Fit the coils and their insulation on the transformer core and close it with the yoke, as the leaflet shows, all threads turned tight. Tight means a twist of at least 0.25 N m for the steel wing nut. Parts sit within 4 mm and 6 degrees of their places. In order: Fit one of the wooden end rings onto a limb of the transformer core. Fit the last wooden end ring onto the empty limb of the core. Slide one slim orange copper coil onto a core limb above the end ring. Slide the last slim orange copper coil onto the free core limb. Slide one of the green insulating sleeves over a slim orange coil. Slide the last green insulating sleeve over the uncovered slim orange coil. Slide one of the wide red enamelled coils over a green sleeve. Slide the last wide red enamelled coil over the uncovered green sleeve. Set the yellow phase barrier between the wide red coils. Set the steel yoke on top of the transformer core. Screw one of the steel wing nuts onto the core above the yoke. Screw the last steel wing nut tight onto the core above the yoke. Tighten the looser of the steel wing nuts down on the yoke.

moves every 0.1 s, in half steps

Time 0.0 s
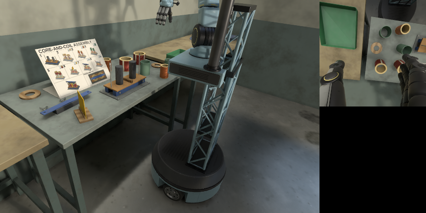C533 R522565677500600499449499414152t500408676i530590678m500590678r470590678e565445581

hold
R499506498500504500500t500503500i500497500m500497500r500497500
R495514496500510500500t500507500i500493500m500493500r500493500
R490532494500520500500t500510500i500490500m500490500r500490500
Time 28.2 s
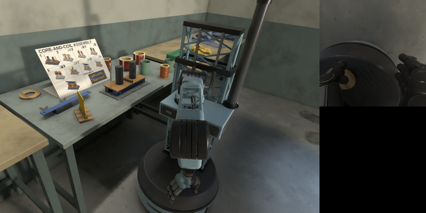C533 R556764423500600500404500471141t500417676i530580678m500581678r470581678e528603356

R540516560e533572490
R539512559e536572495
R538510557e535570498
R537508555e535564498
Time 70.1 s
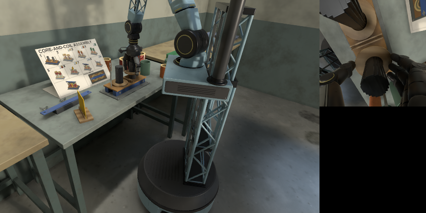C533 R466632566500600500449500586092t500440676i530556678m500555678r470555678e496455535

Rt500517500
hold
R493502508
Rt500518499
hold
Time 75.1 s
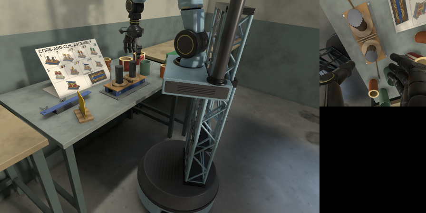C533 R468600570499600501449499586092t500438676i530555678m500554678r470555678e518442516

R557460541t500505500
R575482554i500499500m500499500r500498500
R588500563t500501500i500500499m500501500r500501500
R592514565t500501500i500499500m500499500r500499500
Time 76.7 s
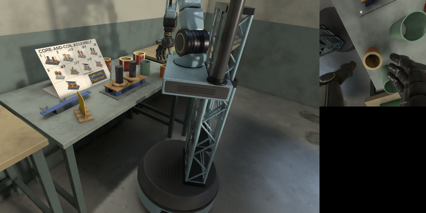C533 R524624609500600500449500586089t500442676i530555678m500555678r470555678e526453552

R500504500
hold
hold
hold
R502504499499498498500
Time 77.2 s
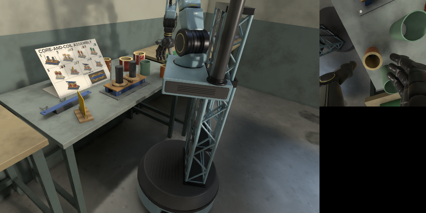C533 R524625609500600500449500586089t500442676i530555678m500555678r470555678e525453553

R503512501
R501522502
R503532501
R503540501
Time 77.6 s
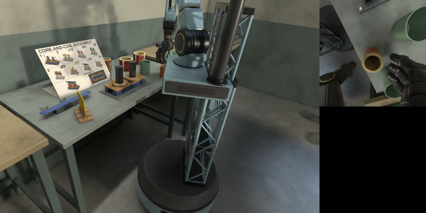C533 R525630610500600500449500586089t500442676i530555678m500555678r470555678e524456557

R503546501
R500542500
R500534500
R500520500
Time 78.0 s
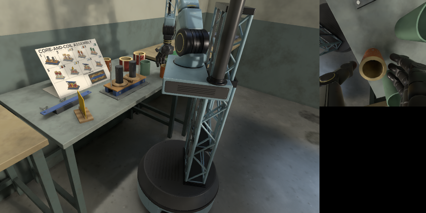C533 R525639610500600500448501586089t500442676i530555678m500555678r470555678e524461565

R500512500
hold
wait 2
Rt500503500i500497500m500497500r500497500
Rt500507500i500493500m500493500r500493500
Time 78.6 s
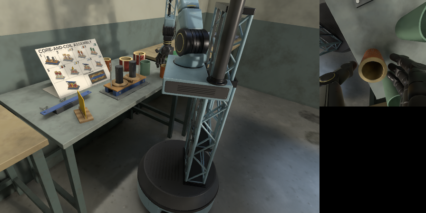C533 R525639610500600500448500586087t500443676i530554678m500554678r470554678e524462566

Rt500510500i500490500m500490500r500490500
Rt500512500i500488500m500488500r500488500
Rt500512500i500488500m500488500r500488500
Rt500502500i500500499m500499500r500500499
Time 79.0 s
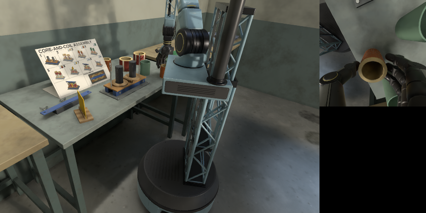C533 R525639610500600500448500586068t500453676i530543678m500545678r470542678e524462566

Rt500504499i500500499m500498499r500500499
Rt500512498i500498499m500493499r500498499
Rt500521496i500491499m500488498r500491499
R500500500t500519496
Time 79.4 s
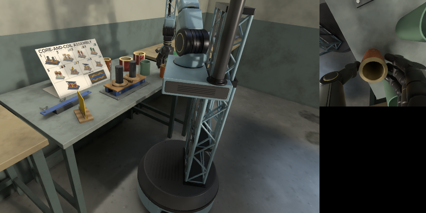C533 R525640610500600500448500586067t500456676i530538677m500546678r470538677e524462566

R498496501t500522495i500490499m500483498r500490499
R500490500t500521495i500492499m500478497r500492499
R497474499i500492499r500492499
R495448496
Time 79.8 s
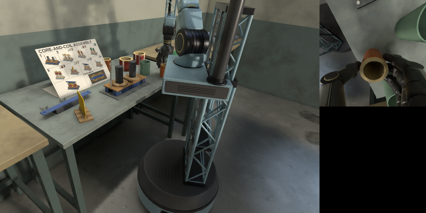C533 R525637610500600500448500586066t500457675i530535677m500546678r470535677e524461565

R489422492t500521495
R481396485500502500500
R471388479
R463388472
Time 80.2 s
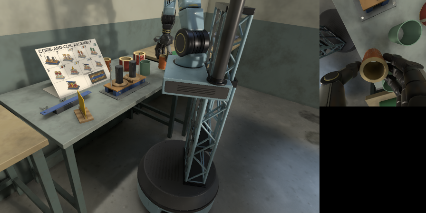C533 R520617606500600500449500586066t500457675i530535677m500546679r470535677e524450546

R455394465
R447398462
R439406455498502501500
R434412451
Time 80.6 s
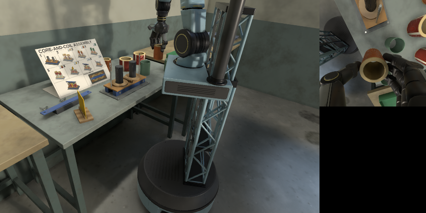C533 R508597598500600500450500587066t500457675i530535677m500546679r470535677e528442524

R431418448
R427424445
R421432442
R415440440
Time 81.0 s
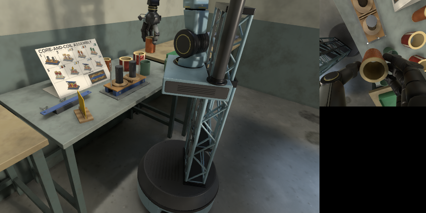C533 R495584587501600500450500587066t500457675i530535677m500546679r470535677e535438509

R414452438498502501500
R412468437
R415492440
R423518445
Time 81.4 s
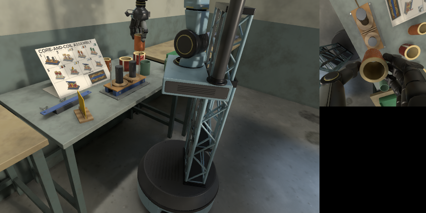C533 R474578573501600500451500587066t500457675i530535677m500546679r470535677e536437504

R439540455
R457554468
R477548482
R490532494
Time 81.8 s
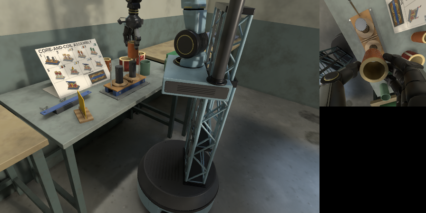C533 R466589567501600500451501587066t500457675i530535677m500546679r470535677e527439509

R497514499
R500504500
hold
R502494499500502500500
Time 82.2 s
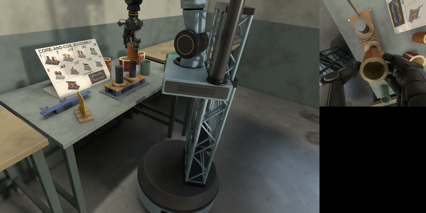C533 R466591567500600499451501587066t500457675i530535677m500546679r470535677e525439510

Rt500520496r500494499
hold
hold
R502496499
R502498499503500501500
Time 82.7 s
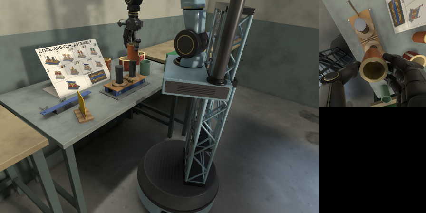C533 R466592567501600500452501587066t500457676i530535677m500546679r470535677e525439510

R502506499
R501512497503500501500
R502522499503500501500
R502530499
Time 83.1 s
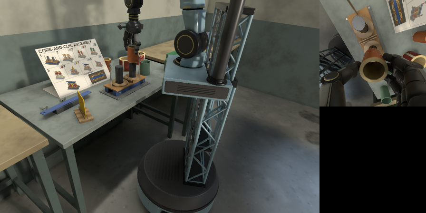C533 R466597567500600502452499587066t500457676i530535677m500546679r470535677e523440511

R502540499
R500548500e466514535
R500556500e461520542
R500560500
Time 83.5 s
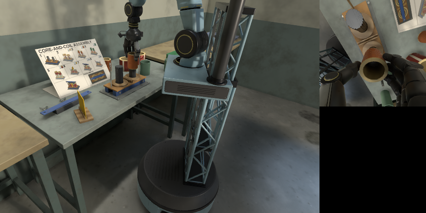C533 R466609567500600501452499587066t500457676i530535677m500546679r470535677e515443519

R500560500
R502556499
R502546499
R502532499
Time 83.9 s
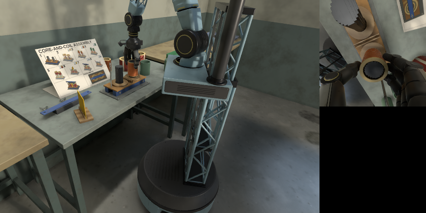C533 R466621567500600501451499587066t500457676i530535677m500546679r470535677e505448527

R500516500
R500504500
R500498500
hold
hold
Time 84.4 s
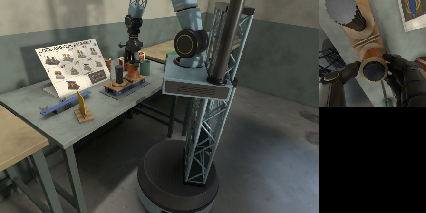C533 R466623567500600502452499587066t500457676i530535677m500546679r470535677e503450529

R500502500t500510499i500497500m500490499r500497500
Rt500501500i500499500m500499500r500499500
R500500500t500499500i500501500m500501500r500501500
R502500499r500501500
Rt500499500i500501500m500501500r500502500
Ri500502500m500501500
R500500500t500495500i500506500m500505500r500506500
Rt500491500i500515500m500509500r500513500
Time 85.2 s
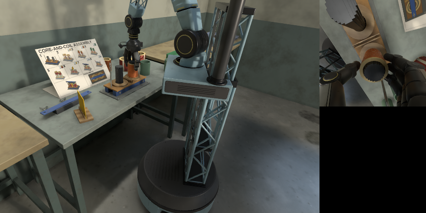C533 R466623567500600502452499587074t500453676i530540678m500550679r470539677e503450529

Rt500489499i500516500m500511499r500516500
R500498500t500491499i500513500r500513500
Rt500495500m500503499
R500496500t500499500i500502500m500499500
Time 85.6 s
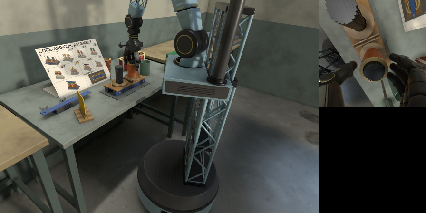C533 R466623567500600502452499587092t500443675i530554678m500559678r470553678e503449529

R500490500t500499500i500501500m500499500r500502500
R500478500m500498500
R500458500t500499500m500498500
R500442500m500497500
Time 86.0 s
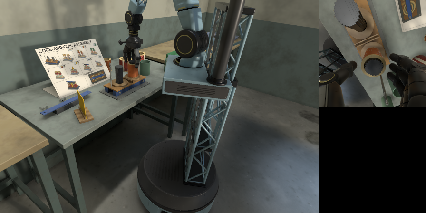C533 R466617567500600502452498587091t500443675i530554678m500557678r470554678e507447526

R496428502
R491424509
R478434523
R460450541500502500500
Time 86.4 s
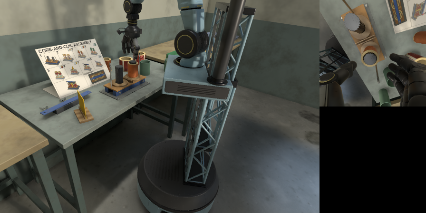C533 R463602570500600502452498588089t500443676i530554678m500556678r470555678e516442518

R441472560499504498500
R427488573499504498500
R419500579500504500500
R418506582501506502500
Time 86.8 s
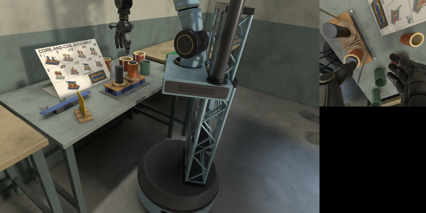C533 R448599585501600501455499589089t500443676i530554678m500556678r470555678e507447525

R418512582501506502500
R417518583500504500500
R416522581500504500500
R419526579501506502500
